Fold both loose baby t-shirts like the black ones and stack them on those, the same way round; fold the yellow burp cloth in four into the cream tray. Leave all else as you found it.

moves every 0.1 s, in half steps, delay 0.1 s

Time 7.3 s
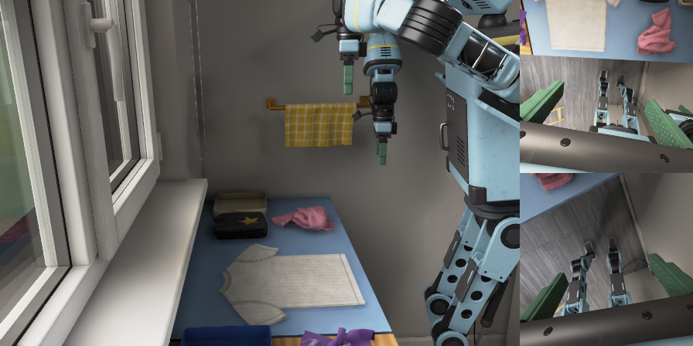C518 R597614636501600500515500599110e604492673 L555548571500600501515499599110e583507501

hold
B501501501
B504505502
B509511505
B514516508
B518521510
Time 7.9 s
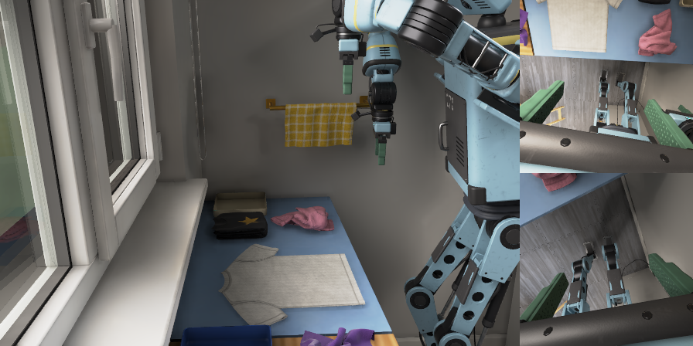C518 R594614633500600499514500599110e598492669 L553547568500600501514499599110e580507496

B521525511
B524529513
B526532515
B528534516
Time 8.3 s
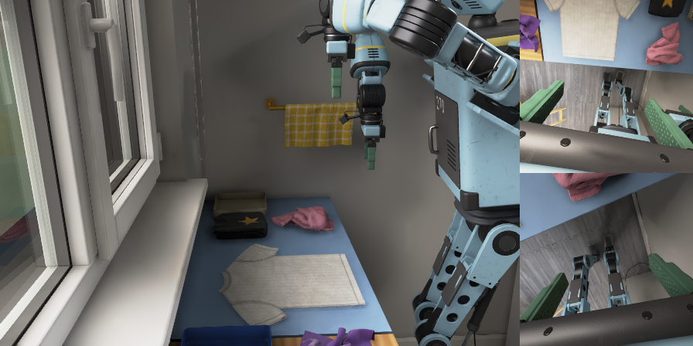C518 R581614620501600500511500599110e584492655 L543548554500600501510499600110e572507482

B529535517
B530536517
B530536517
B529536517
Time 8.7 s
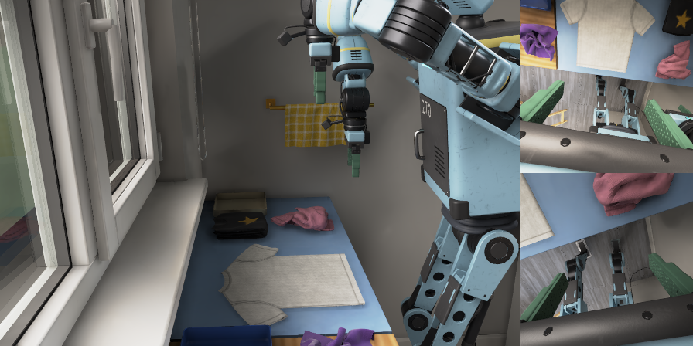C518 R564614602501600500505500600110e565492637 L530548534500600501505499600110e563507464

B528534516
B526531515
B524528513
B521525512
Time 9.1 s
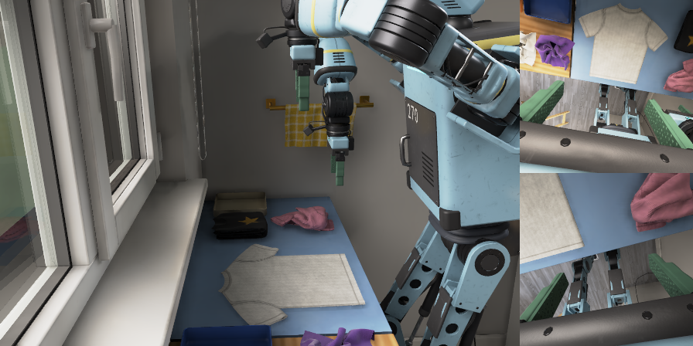C518 R550614585501600500500500600110e550492621 L519548514500600501500499600110e556507447

B517521510
B513516507
B509511505
B505505503
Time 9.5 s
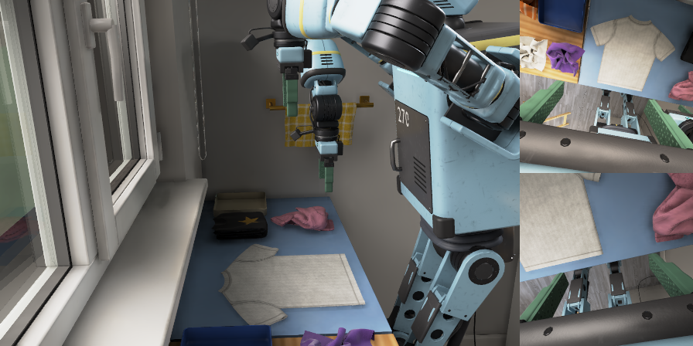C518 R542614574501600500498500600110e542492611 L513548503500600501497499600110e552507438

hold
hold
hold
hold
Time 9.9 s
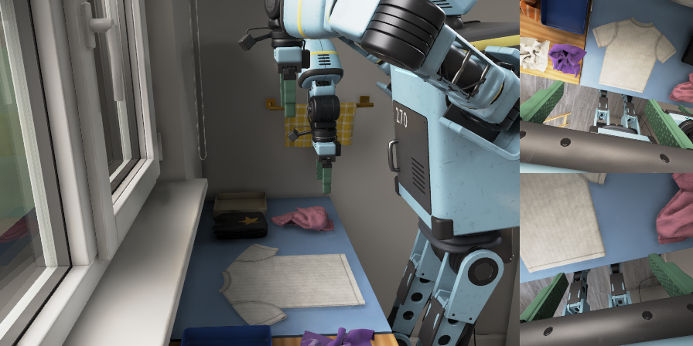C518 R542614574501600500497500600110e542492611 L513548503500600501497499600110e552507438

hold
hold
hold
hold
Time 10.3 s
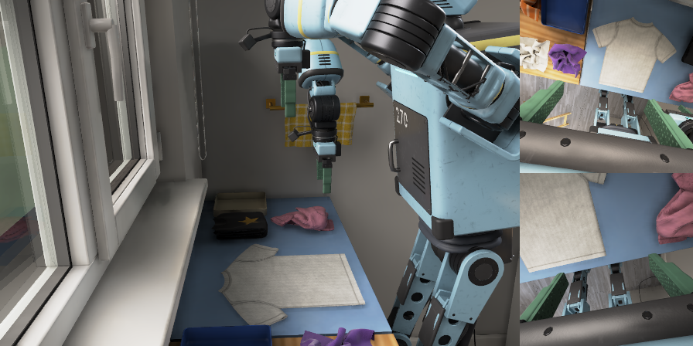C518 R542614574501600500497500600110e542492611 L513548502500600501497499600110e552507438

R502506499e491512510 L498508501e490516497
R502522499500500496500e468538529 L496524500501500497500e468552495
R503540501e447566541 L494544500500500494500e450586491
R501550502501500497500e441584546 L494554500e443602492
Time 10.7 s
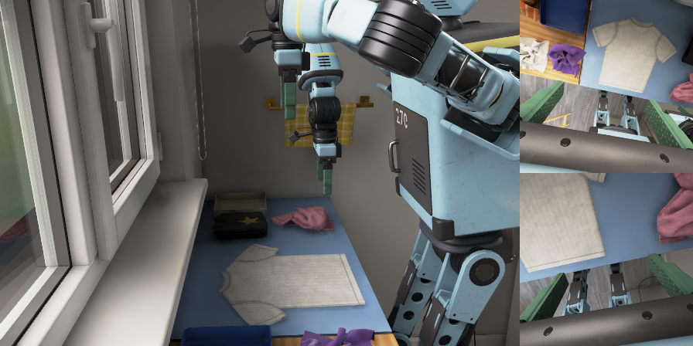C518 R542618574503600500497500600110e535500616 L512552503502600501497499600110e546518437

R500552500500500500500e446594548 L498552501500500500500e450604493
R502546499e456588542 L504542499e462590495
R500540500e466580534 L504538500e468576499
R499540498e470582533 L504538500e469576503
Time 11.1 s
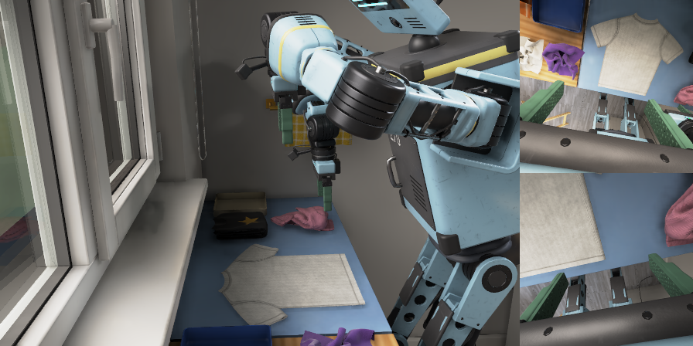C518 R543629574504600500497500600110e525520625 L511563502503600501497499600110e536538436

R497534499499500503500e475574531 L502532499e474564506
R498526501e482560526 L500526500501500502500e482546503
R500530500e482570526 L503528501e485540501
R500530500501500502500e483574528 L504526499499500503500e487534501
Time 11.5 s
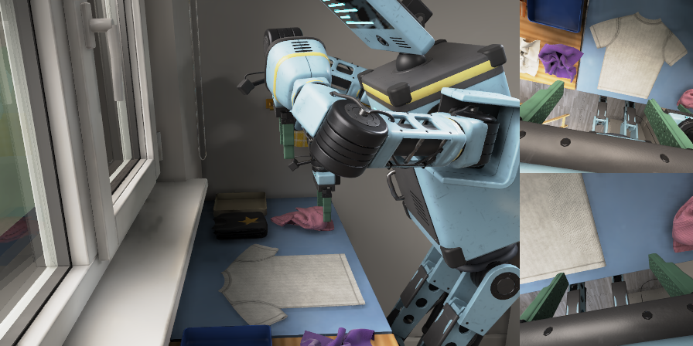C518 R542637574503600500497501600110e520536632 L512571503502600501497499600110e532551437

R497528499e484582532 L502524499e489532500
R498522501501500502500e488586537 L503520501e490528502
R498508501e492570531 L503506501501500502500
Re498538522
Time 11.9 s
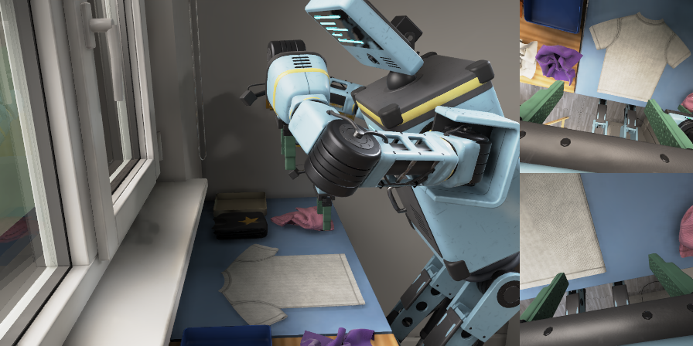C518 R542642574501600500497500600110e517553639 L512576503501600501497499600110e530556437

hold
R500504500500500500500
hold
R501502497500500500496 L500502500500500500497
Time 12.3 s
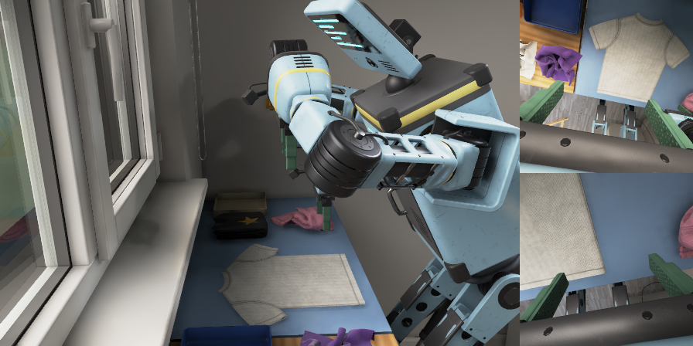C518 R541641574501600500497500600110e517555640 L513575502500600501497499600110e530555436

R503502486 L497514497e504500494
R507502467500500500489 L491532493500500500493e511500485
R510502447 L487554488e517502477
R512504431500500500492 L484570485500500500493e520504473
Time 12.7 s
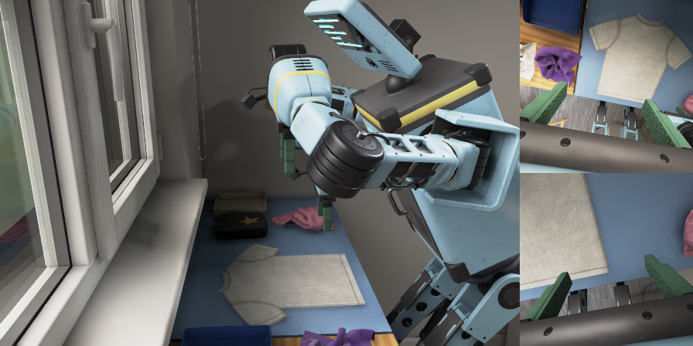C518 R543642569501600500497500600098e515555632 L511580502500600501497499600101e533556433

R515506426 L483578483e520502473
R513508427500500500493 L481578484500500500494e517506478
R512510429 L482578487e510522486
R512512431498500501492 L482580487500500500494e503536490
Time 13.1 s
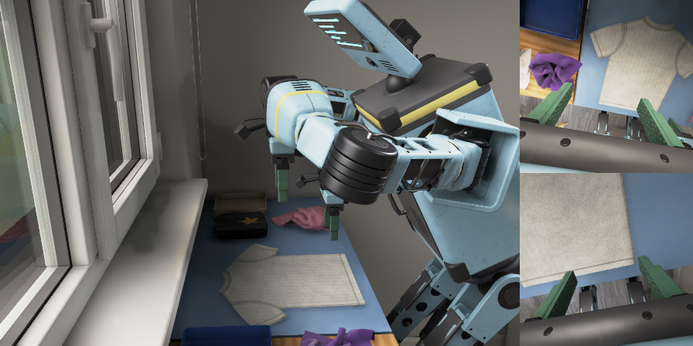C518 R545643553501600500497500600083e511558613 L507597498500600500497500600088e536558429

R511512434 L482578487e503538490
R511514438500500500492 L484578487500500500494e505536490
R511514440 L485578489
R510514441498500501493 L484580491500500500494
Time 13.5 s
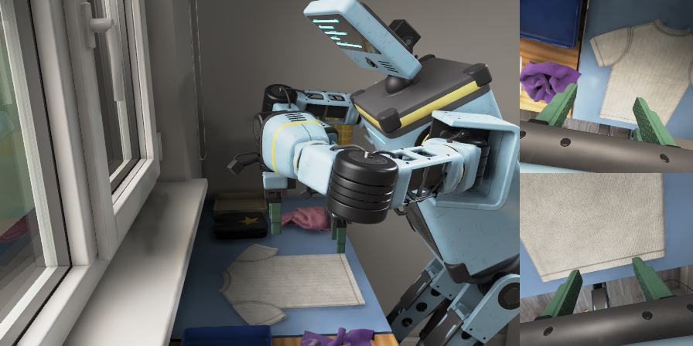C518 R548646538500600500497500600067e512562598 L504614495501600500497500600076e537566427

R510516443 L484580491
R509516445500500500492 L484578491501500502491
R509520450 L484578491
R509524451500500500493 L486580492500500500492
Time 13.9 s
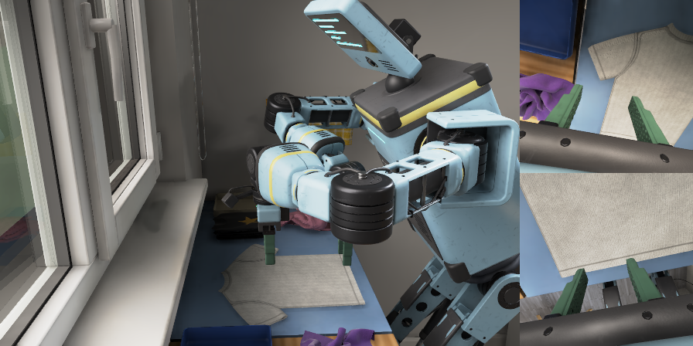C518 R550649526500600500497500600052e514567586 L500632493500600500497500600061e537575426

R507528452 L487580494
R506532455e512548465 L485578495e497528508
R504524471e506566489 L490550495
R503508490498500501500e500564511 L497518499
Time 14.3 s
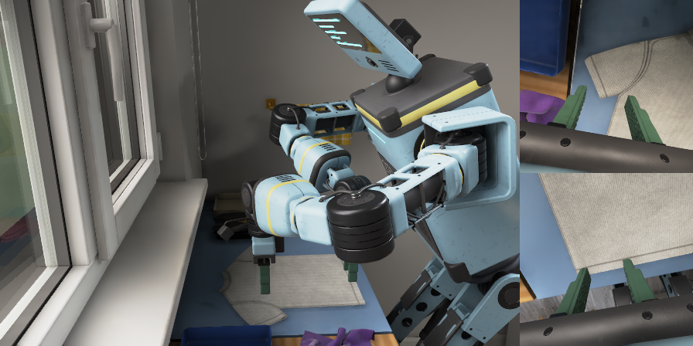C518 R552656516501600501497499600045e516577580 L497649492501600500497500600053e537581428

Re501560519
R501500502e505562518
Re508562516
Re511562513
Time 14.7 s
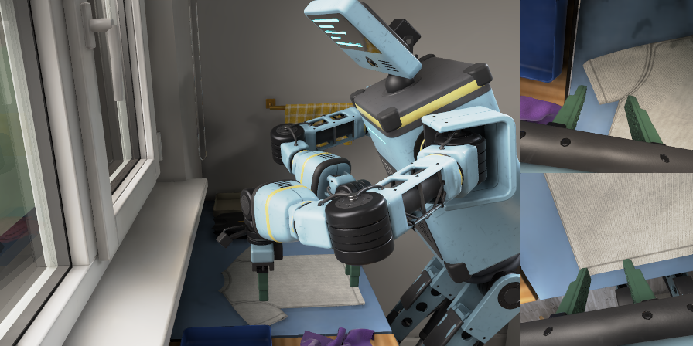C518 R552656516500600500497500600045e517591584 L497650492500600500497500600053e537581428

R501504497500500500492e514558508 L498506501500500500491
R502520484e518544491 L495534498
R503534469501500502489 L490562495500502500488
R503532469 L490562495
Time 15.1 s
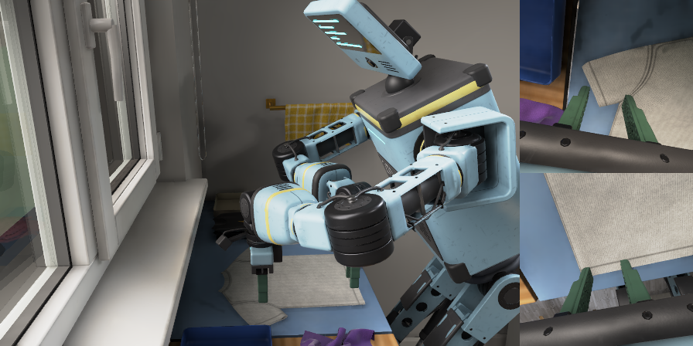C518 R552659513500600500497500600034e521600582 L496655491501600500497500600040e536585429

R505524479 L492546497
R505512490 L496524500
hold
hold
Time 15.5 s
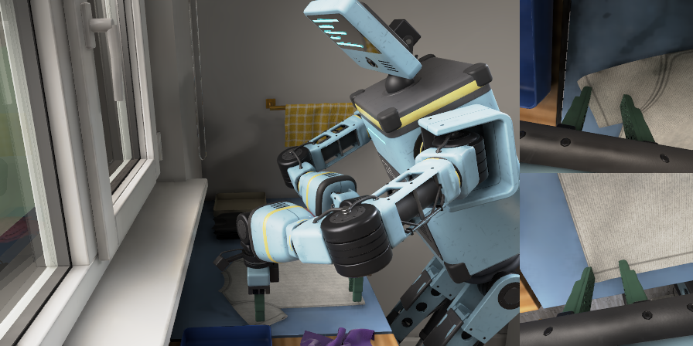C518 R553663509500600500497500600034e523602579 L495663491501600500498500600040e536588430

hold
R496508500 L500508500500498500500
R496518500499498498500 L500516500
R496520500 L503518501
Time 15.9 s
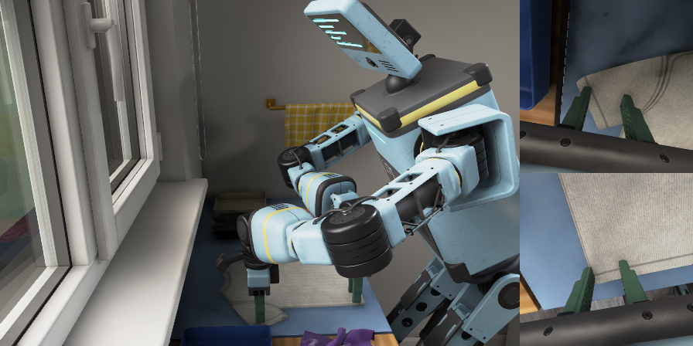C518 R553665509500600500497500600034e523603580 L495665491500600500497500600040e536589430

R496518500 L503516501501500502500
R497512499 L500512500
L502510499500500500497
R498512501500500500497 L502510499499500498496
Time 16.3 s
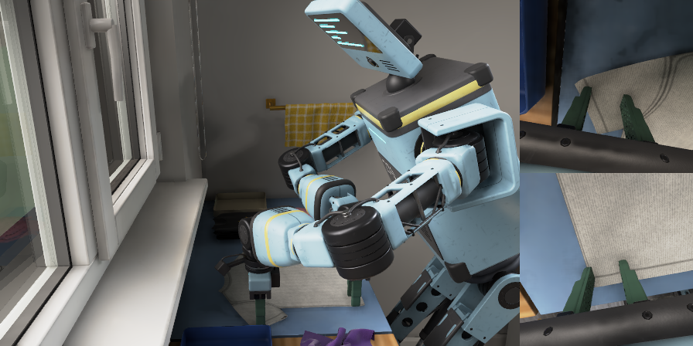C518 R552666509500600500496500600035e523603580 L495666491499600500496500600040e536589430

R498512501500500500490 L502510499499500498510
R498512501498500501505 L502508499500500500503
R497512499498500501509
hold
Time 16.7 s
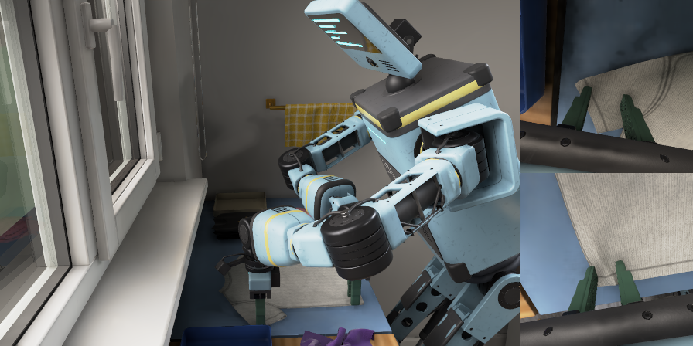C518 R552666509500600500496500600035e523603580 L495666491499600500497500600040e536589430

R498512501500500500497
hold
L501510497
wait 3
R498510501499502498503 L501508497
R498508501
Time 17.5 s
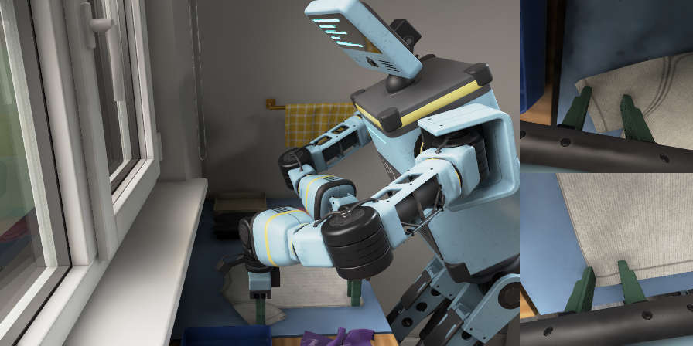C518 R552666509500600500496500600032e523603580 L495666491499600500497500600040e536589430

R498506501
L501506497
R498506501498500501503
hold
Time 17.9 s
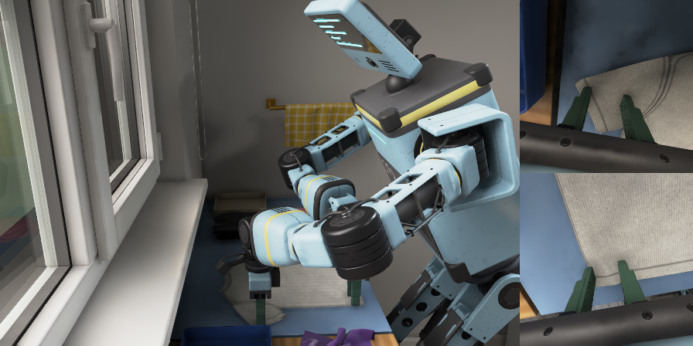C518 R552666509501600500497500600035e523603580 L495666491499600500497500600040e536589430

R500506500500500500497
hold
hold
hold
R500504500500500500497 L500506500500500500494
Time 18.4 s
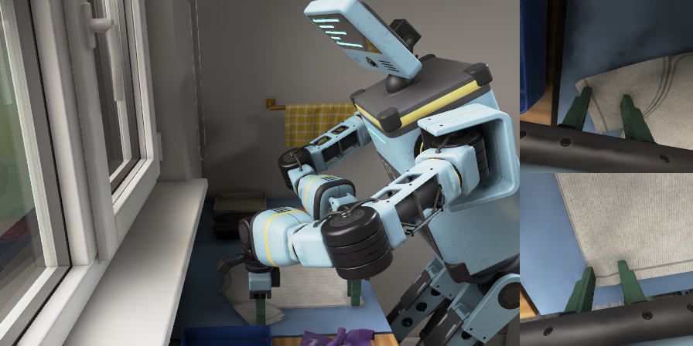C518 R552666509500600500497500600032e523603580 L495666491499600500497500600040e536589430

R499504503 L501506502
R499506503500500500496 L501506504501500497495
R500506504 L501506504
R500506504500500500495 L500506504500500500495
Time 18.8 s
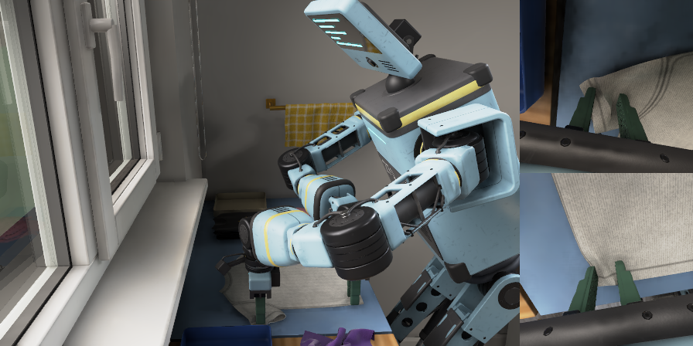C518 R552666509500600500497500600025e523603580 L495666492500600500496500600029e536589431

R498506507 L500508506
R500506506498500501496 L502506506500500500495
R500506506 L502506506
R500506504499500498496 L502506506500500500494
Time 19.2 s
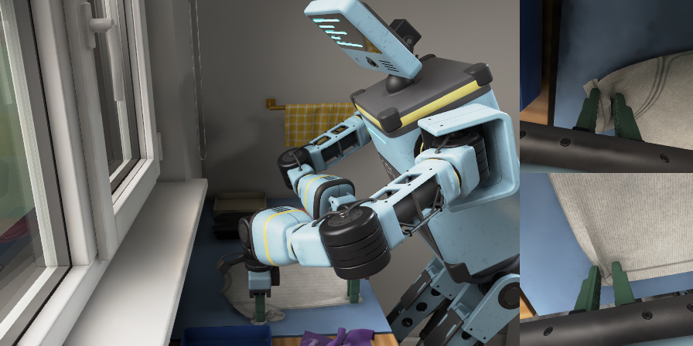C518 R552666510500600499497501600016e522603581 L495666493499600500496500600020e535590431

R500506504 L500506506
R500506504502500499497 L500508506501500497496
R498506507 L500506506
R498506507500500500497 L502506506500500500497
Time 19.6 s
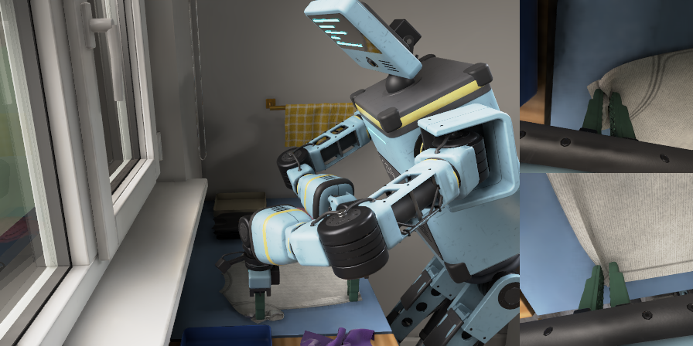C518 R552666511500600500497500600009e522603582 L495666494500600500496500600011e535590432

R498504507 L502506506
R500506506 L502506506500500500495
R500506506 L502506506
L501506504
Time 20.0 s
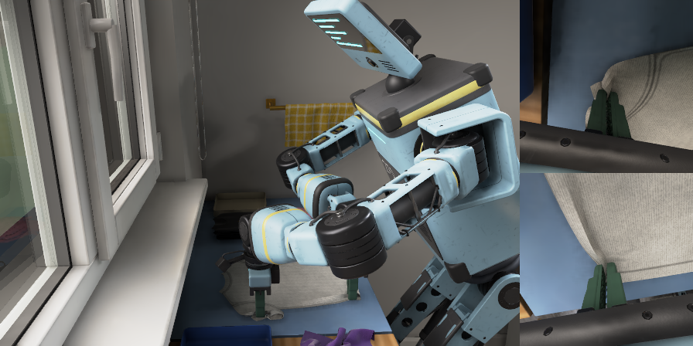C518 R552666512500600499497501600004e522603583 L495666495499600500496500600003e534590433

hold
L501506502
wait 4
R499502503497500499500 L501496502497500499500
R500498504493500498500 L501484504493502498500
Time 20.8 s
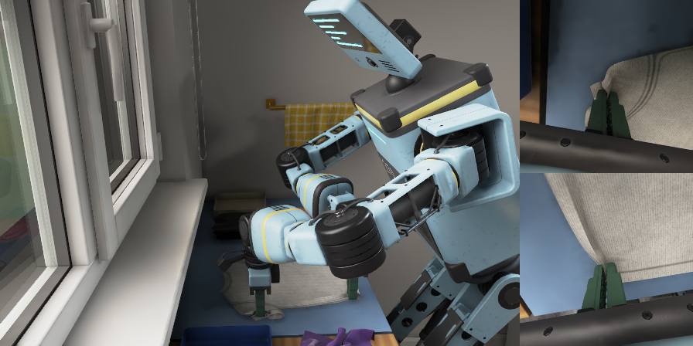C518 R552666512500600499497501600004e522604584 L495666495499600499496501600003e534590433

R500494504487500501500 L500470511489502498500
R500490506483500500500 L500460517486500497500
R503488507483500500500 L498460524485500499500
R501488508483500500500 L499464530485500499500
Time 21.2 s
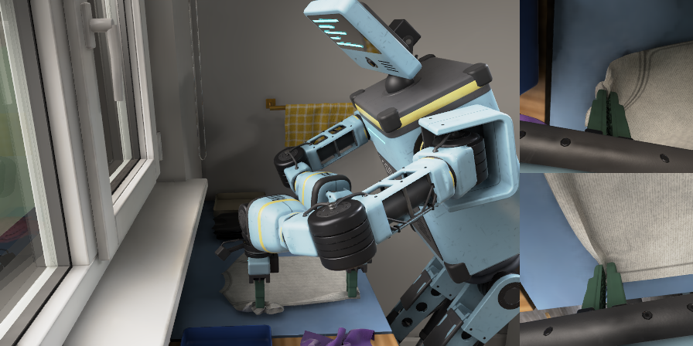C518 R552664514500599489497511599004e520604591 L495659498501600491497509600003e529586439

R499488509483500500500 L500468534485500499500
R500490511485500499500 L499472537485500499500
R500492511487500499500 L500478540487500499500
R500492511485500499500 L499482543487500501500
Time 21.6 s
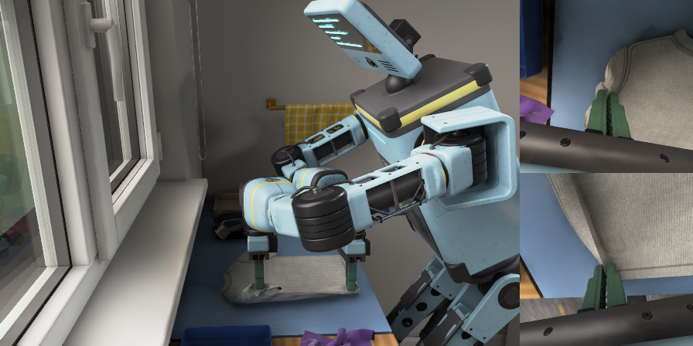C518 R552662516501597477497523597004e519606599 L495652506501598480497520598003e522584449

R501494513485500499500 L497486544487500501500
R501496513485500499500 L500490545487500499500
R501498513487500499500 L500496545487500499500
R501498513487500499500e500504539 L498500546487500501500
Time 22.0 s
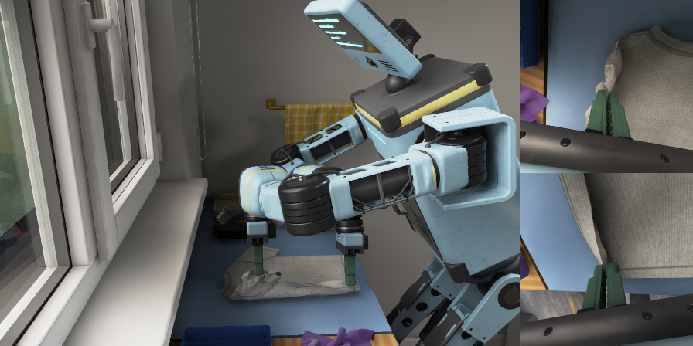C518 R552660518501594466497534594004e519608608 L495649516502595470497530595003e517583463

R501500513485500499500 L498504546487500501500
R499500513485500499500 L500506545487502501500
R501502513485500499500 L500512545485502501500e491492572
R500504511483500500500 L499520541485500501500e493486578
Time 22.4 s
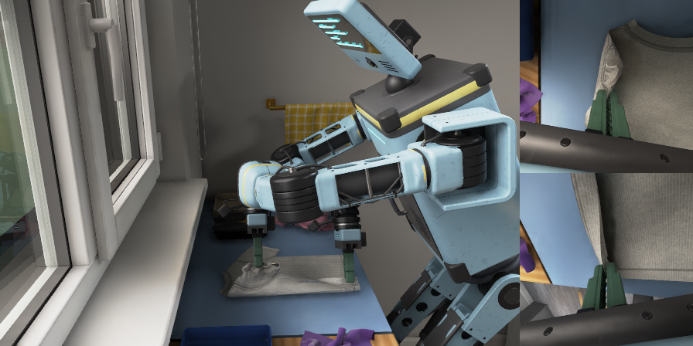C518 R552660521502590456497544590004e520609617 L494650526502592461498539592003e514583478

R500506511483500500500 L498524539485500499500e499500575
R500508511483500500500 L498528535485500499500e505516569
R501508508482500498500 L499536526485500499500
R500508506482500498500 L499538520485500501500
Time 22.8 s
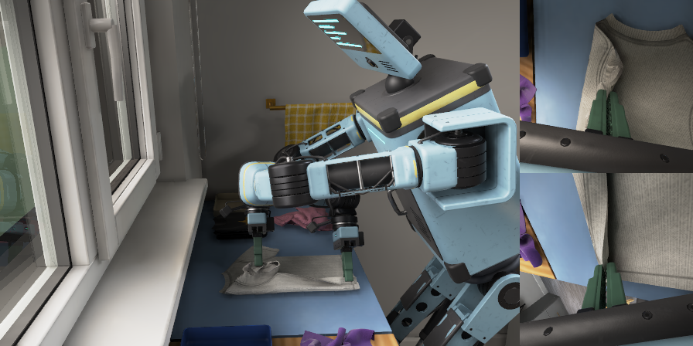C518 R552661523502583444498556583004e524613627 L494656534502587450498550587003e515585494

R501510504485500499500 L501534513487500501500
R501508502489500500500 L500524506492500501500
R500504500494500500500 L501514502496500500500
hold
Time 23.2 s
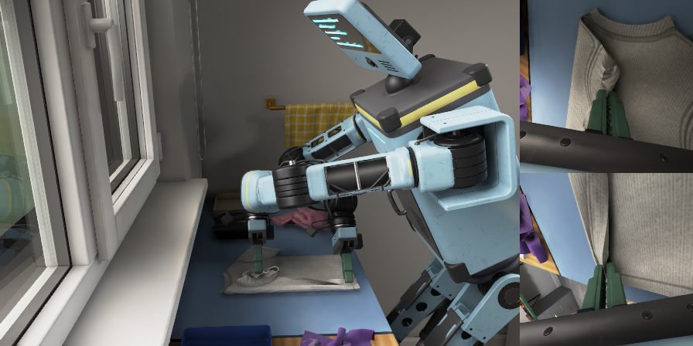C518 R552663524502577436498564577004e527616633 L494663536502582443497557582003e517589501

L499500498
hold
hold
L498500507
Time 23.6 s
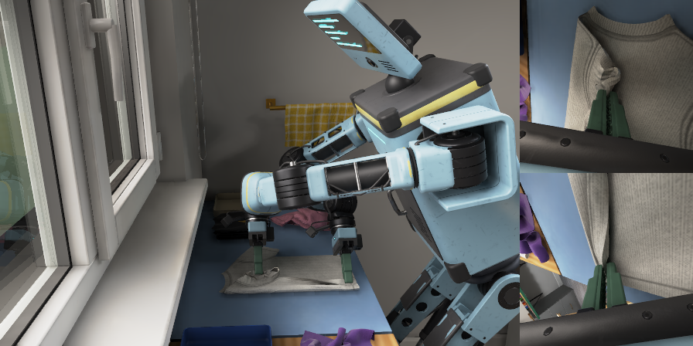C518 R552663524502577436498564577004e527616633 L494663536502582443498557582003e517589501

R501500502500500500513 L499500513498500501514
R500494506 L499496513
R499490509500500500511 L499492513501502502518
R498492511 L499492515
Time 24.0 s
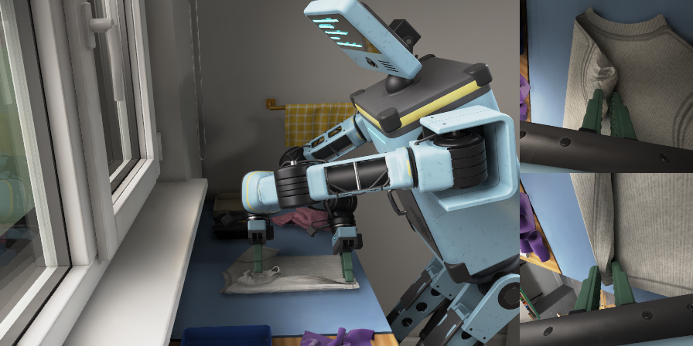C518 R552662525502577436498564577023e527615634 L493662539502582442497558582023e518589504

R499496515 L500496517500500500500
R499498520 L500498523
R500498522e498486518 L501500530500500500503
R500498522503500501500e495484515 L499498530
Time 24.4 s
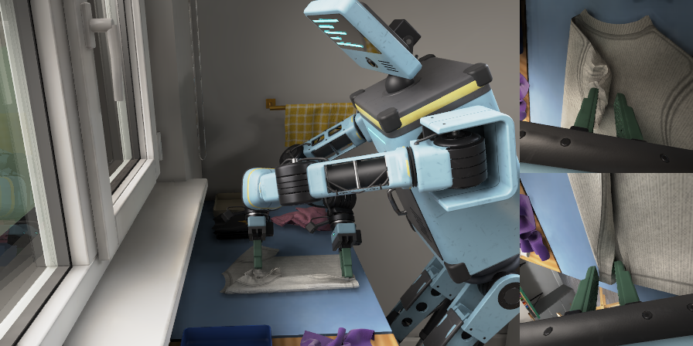C518 R552661529502577436498564577023e527614638 L493661543502582443498557582026e519589509

R500496522506498500503e498486511 L499498526504500500500
R499492520510500498500e493484505 L500494522509500501500
R499490520513500499500e486480497 L499490520511500500500
R501486519513500501500e485478493 L499484520511500500500
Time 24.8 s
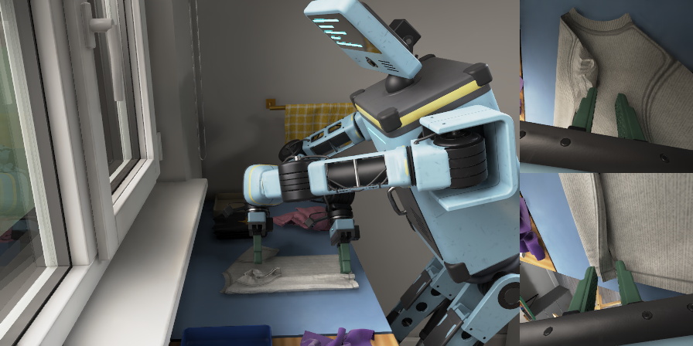C518 R551660533502580440498560580026e525610639 L493660549502584446497554584026e520589511

R499482520513500501503 L500480517511500500503
R499478520515500501500 L499476515513500499500
R501476519515500501500 L499476515513500499500
R499480515511500500500 L500478511509500501500
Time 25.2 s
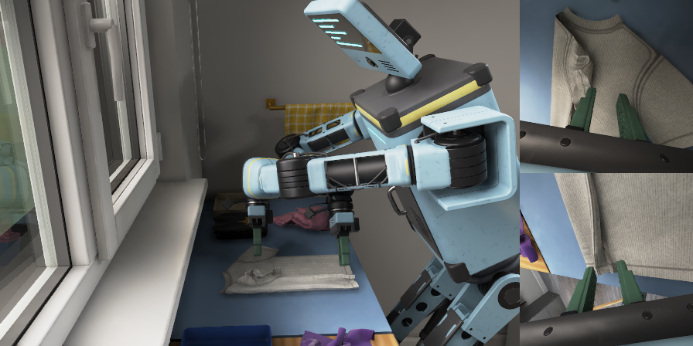C518 R551656538502586449497551586029e522604637 L493656553501589454497546589029e518585509

R500486511506500500500 L500484506506500500500
R500492506504500500500 L500492504
hold
hold
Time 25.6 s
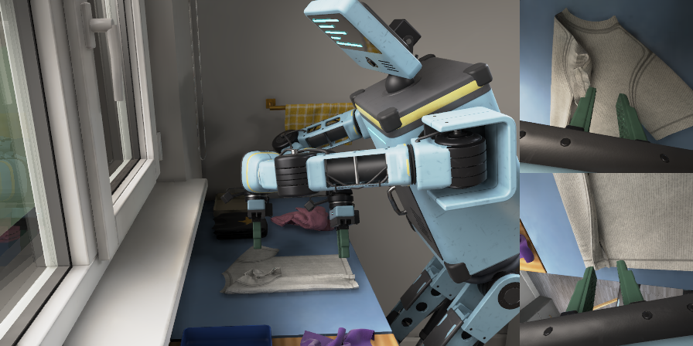C518 R551653540501589454497546589029e521602636 L493653554501591458497542591029e518584508

hold
R498500501502500499500 L503500490503500501500
R499500503 L503500480507500502495
R498500507504500500500 L502500467509500501500
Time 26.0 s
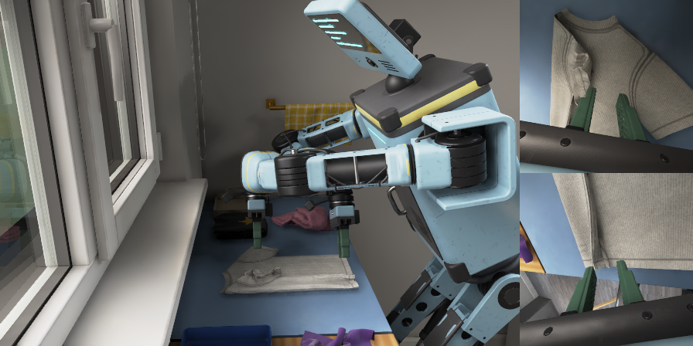C518 R551653540502589454497546589029e521602636 L493653553501591459497541591028e517584504

R500500511508500499500 L506502459511500500496
R501500513509500501500 L505502457513500499500
R499502513509500501500 L503504458515500499496
R501502515508500499500 L504504460513500499500
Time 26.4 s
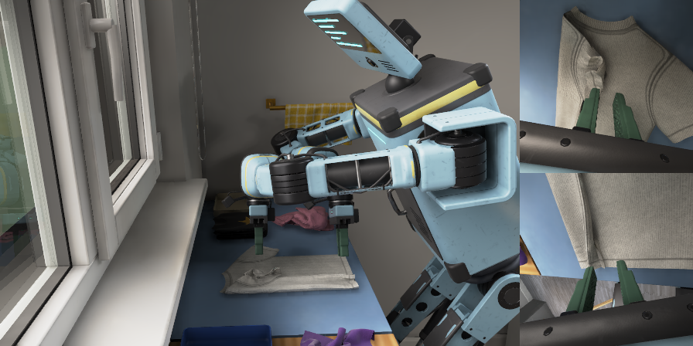C518 R551653542501591459497541591029e520600635 L494653544500594467497533594016e514583489

R499502515508500499500e493486498 L507504461513500499496
R500500517509500501500 L505506462513500499500
R500500517509500501500 L503506463513498499497
R500502517509500501500 L504508464513500499500
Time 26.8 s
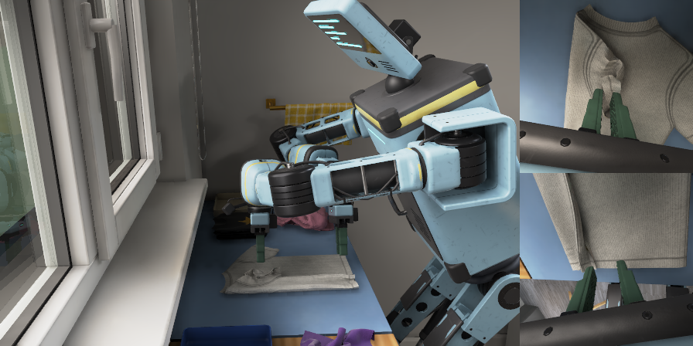C518 R551653546501594465497535594029e518598635 L495654536500597477497523597008e515584475

R499502520509500501500 L505510464511500500500
R500502522511500500500 L505516462508500499500
R498504524515500499500 L504524464506500500500
R499506526515500501500 L502534476504500500500
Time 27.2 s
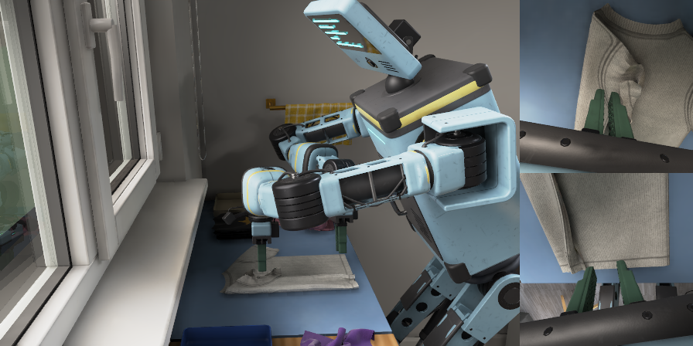C518 R551654550501596472497528596029e518596635 L496657527500599484497516599008e517586463

R498508529515500501500 L500536489502500499503
R500508528513500499500 L501528508502500499503
R498506524511500500500 L501516525500500500503
R499506520511500500500 L501508536500500500496
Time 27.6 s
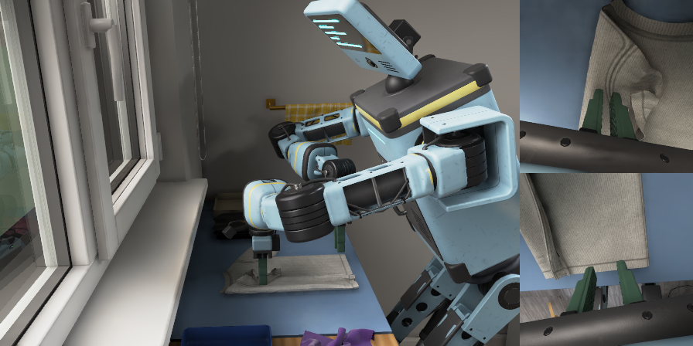C518 R551655556501598483497517598029e518595636 L496664527500599486497514599011e518589465

R499506515511502500500e494490489 L500504545
R501506513511500500500 L499500548
R501504513509500501500 L501500547
R501506513509500501500 L500500545
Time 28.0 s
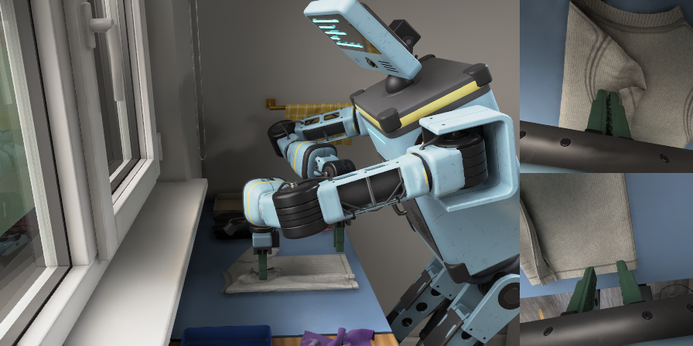C518 R551657560501600491497509600029e517593634 L496664536501599486497514599004e516591474

R499508513509500501500 L500500545
R498508511508500499500 L500500545
R500508511506500500500 L499500543501500502505
R500508511506500500500 L499498541503500501500
